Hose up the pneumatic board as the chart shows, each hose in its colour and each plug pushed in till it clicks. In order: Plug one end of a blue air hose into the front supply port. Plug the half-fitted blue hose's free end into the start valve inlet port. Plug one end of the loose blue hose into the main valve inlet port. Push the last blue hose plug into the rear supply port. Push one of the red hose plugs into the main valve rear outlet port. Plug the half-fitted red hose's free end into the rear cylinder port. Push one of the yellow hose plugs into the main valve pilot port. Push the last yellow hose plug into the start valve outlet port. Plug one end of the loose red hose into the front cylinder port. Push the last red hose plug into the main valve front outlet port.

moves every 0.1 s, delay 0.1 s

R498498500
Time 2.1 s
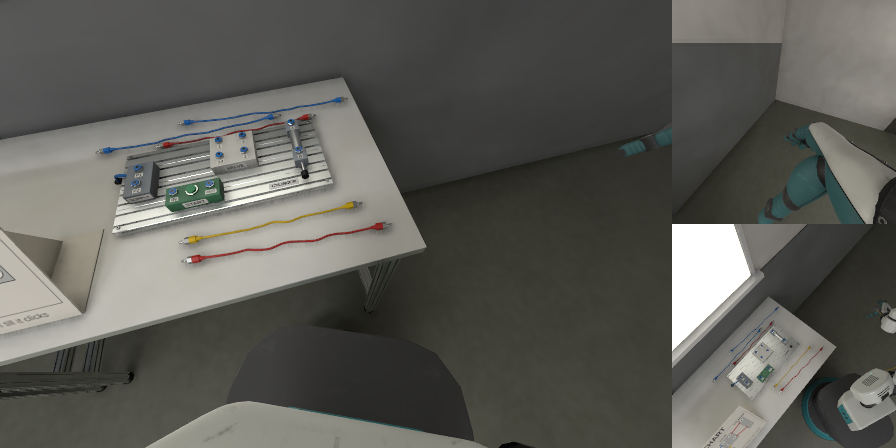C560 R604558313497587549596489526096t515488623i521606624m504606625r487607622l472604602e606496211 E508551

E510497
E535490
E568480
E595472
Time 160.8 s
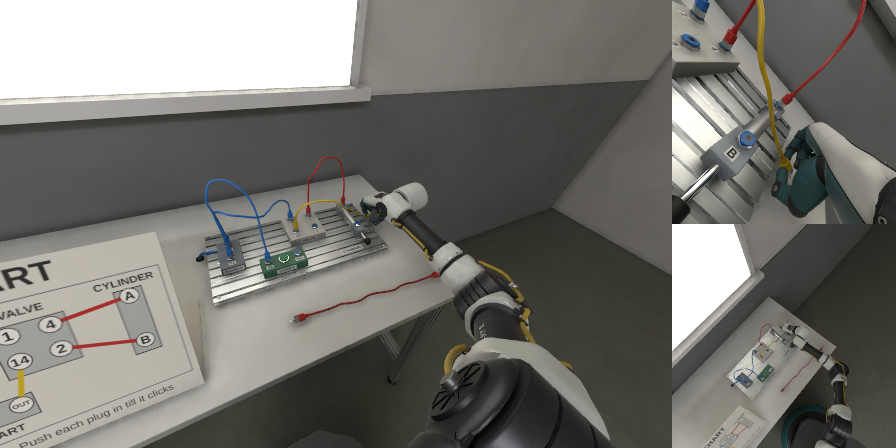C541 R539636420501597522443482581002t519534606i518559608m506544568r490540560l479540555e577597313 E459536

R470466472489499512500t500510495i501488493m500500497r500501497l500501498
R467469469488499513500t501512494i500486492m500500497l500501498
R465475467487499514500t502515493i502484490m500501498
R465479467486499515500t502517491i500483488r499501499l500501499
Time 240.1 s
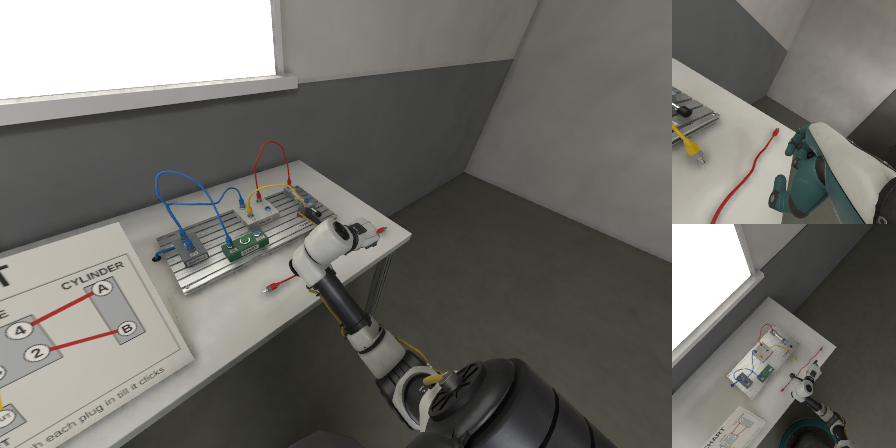C540 R522625379511594533569469565017t517525607i517570607m506543574r490540566l479539560e542631290 E459536

R462495535491513498500
R465497533492512499500
R469501528493510499500
R473505525494508499500
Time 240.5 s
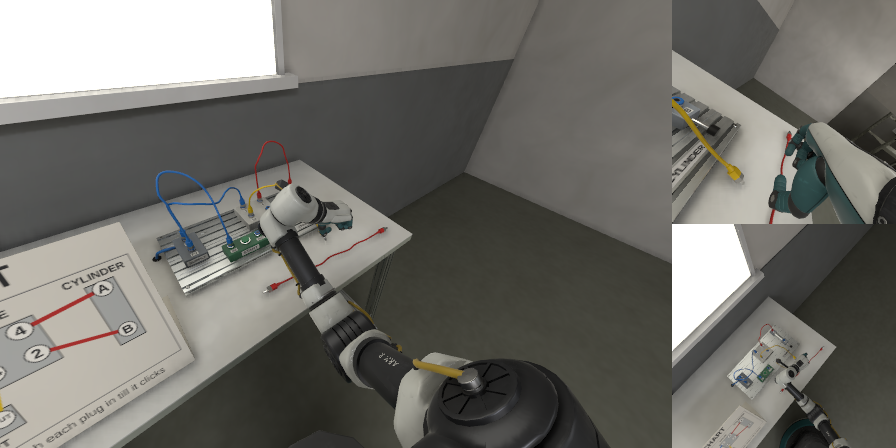C540 R508624392518597518579475556017t517525607i517570607m506543574r490540566l479539560e516620304 E459536

R479510519495506499500
R485513514497505500500
R492514507498504500500
R497512502
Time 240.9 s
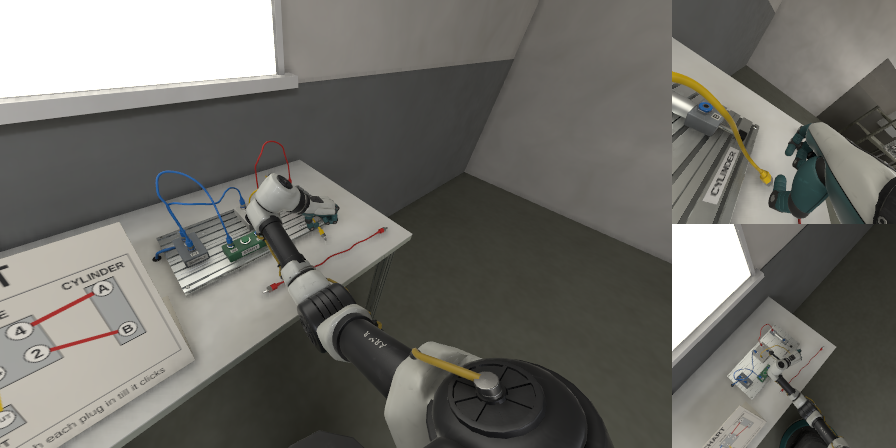C540 R501629400520597510584477550017t517525607i517570607m506543574r490540566l479539560e505609312 E459536

R499507499
hold
hold
hold
R501505496501501499500
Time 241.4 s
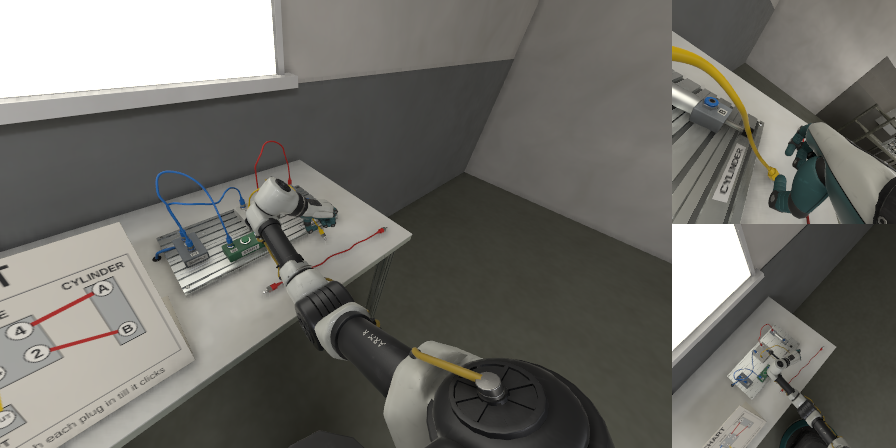C540 R500632400520597509584478549017t517525607i517570607m506543574r490540566l479539560e504608312 E459536

R501510494502501498500
R501513493502501498500
R501510495501501498500t500503500i500496500
R501509498501501498500t500506498i500495498m500500499r500500499l500500499
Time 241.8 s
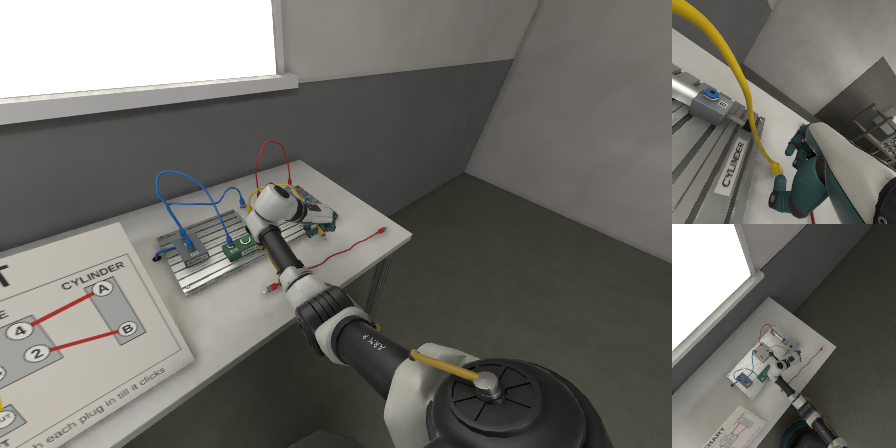C540 R500636399522597511584475548017t517525607i517570607m506543574r490540566l479539560e504610310 E459536

R500507500t500503500i500497500m500500501r499500500l501500500
R500505502t500507498i501494498m500500499r500500499l500500499
R500503502t500499501i500500501m500500501r500500501l500500501
R500501501t500504498i501495498m500500499r500500499l500500499
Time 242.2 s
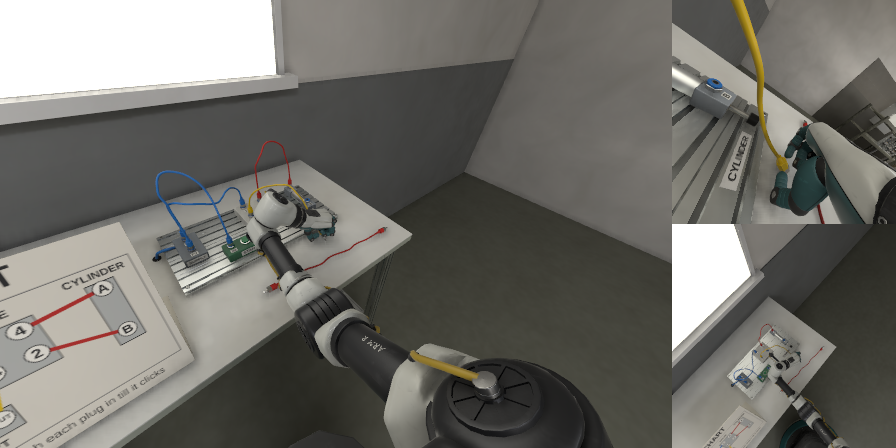C540 R500640399524596511584473547009t517530606i518565607m506543574r490540565l479539559e504610310 E459536

Rt500496501i499503501m500500501r500500501l500500501
Rt500497501
hold
Ri500501501
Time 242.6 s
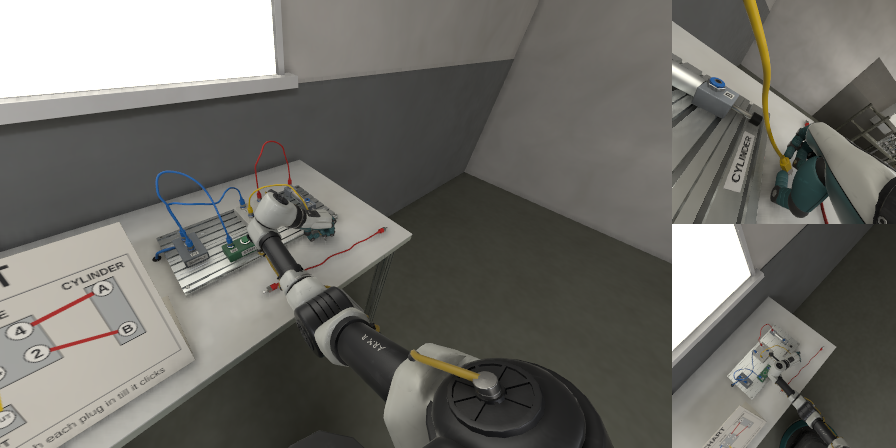C540 R500640399524596511584473547010t517529606i518565607m506543574r490540566l478539560e503610310 E459536

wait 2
Rt500502499i500498499l501500499
R500497498t501507497i501494497m500500497r500500498l501501498
Rt500505500i500495500m499500500r500499500l501500500
Rr500500501
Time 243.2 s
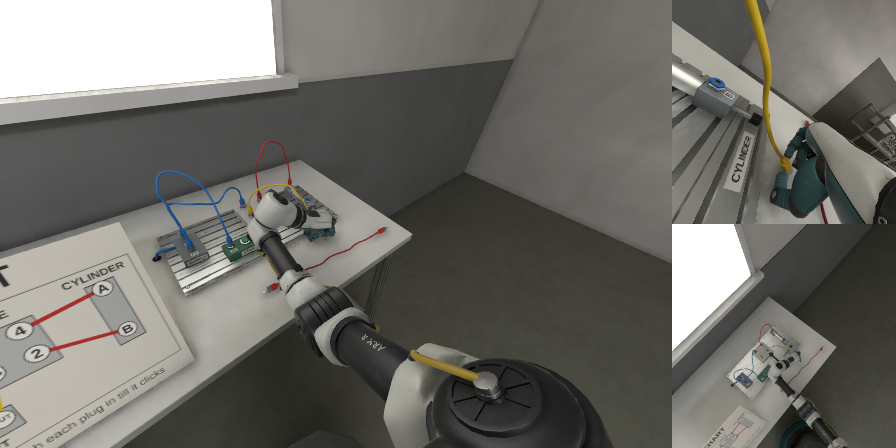C540 R500640399524596511584473547010t517529606i518565607m506543574r490540566l479539560e504610310 E459536

Rt500499501i500501501m500500502r500500501l500500501
Rt501505497i502493496m500500499r500501498l500500499
Rt502514492i503486491m500500497r500500497l500500497
R500496499t502520488i504480488r500500497
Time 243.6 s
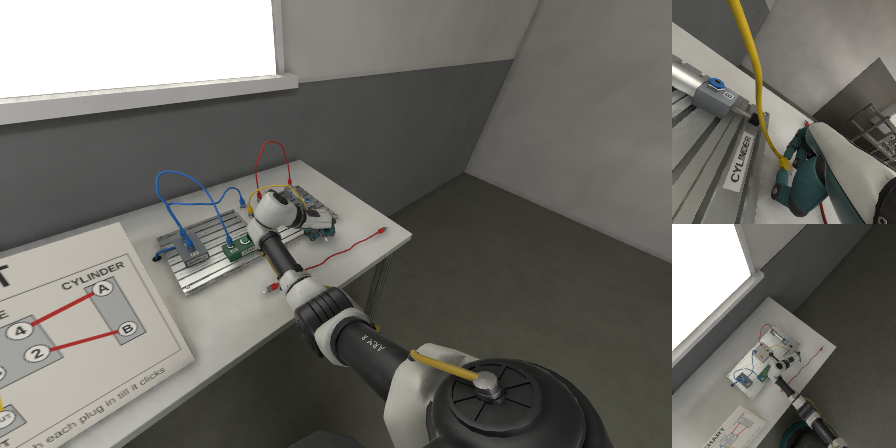C540 R500640399524596511584473547004t518533606i518561607m506543574r490540566l479539559e504610310 E459536

R499484498501497502500m500500497r500500497l501500497
R497472497501494505500t502520488m500500497r500500497
R491470495501490508500t502521488i504480488m500500497r500500497l501501498
R485475494501488510500m500500497r500500497l500500498
